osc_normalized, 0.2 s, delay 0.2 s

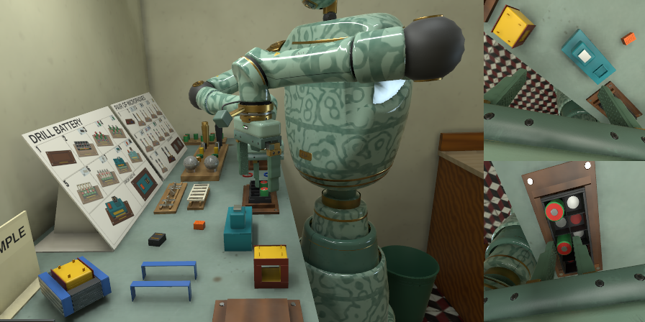R 306 8 852, 0 0 -100, 87 -50 0, 26. L 449 219 960, 0 0 -100, 0 -100 0, 110. Base. Camera 789 808 1198, -44 -85 -29, -88 47 -3

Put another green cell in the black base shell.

[0.000, -0.005, 0.035, 0.000, 0.000, 0.000, 0.34, 0.000, 0.000, 0.000, 0.000, 0.000, 0.000, -1.00, 0.000, 0.000, 0.000]
